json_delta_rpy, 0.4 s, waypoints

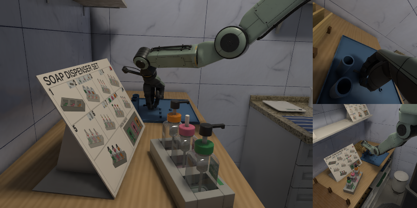R 703 -176 34, 0 0 -100, -4 -100 0, 18, tips 20 38 148, 31 75 150, 8 74 149, -13 49 73. Base. Camera 295 766 341, 36 -89 -28, -92 -39 4

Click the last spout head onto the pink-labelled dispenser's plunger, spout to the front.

{"arm": {"position": {"x": 0.0, "y": 0.0, "z": 44.8}, "grip": 0.03, "thumb": {"thumb_x": 0.1, "thumb_y": 4.6, "thumb_z": -1.1}, "index": {"index_x": -0.4, "index_y": -2.5, "index_z": -0.6}, "middle": {"middle_x": -0.2, "middle_y": -2.5, "middle_z": -1.1}, "ring": {"ring_x": 0.0, "ring_y": 1.6, "ring_z": -3.0}}, "base": {"forward": 0.1, "left": 0.0, "turn_left": 0.0}}
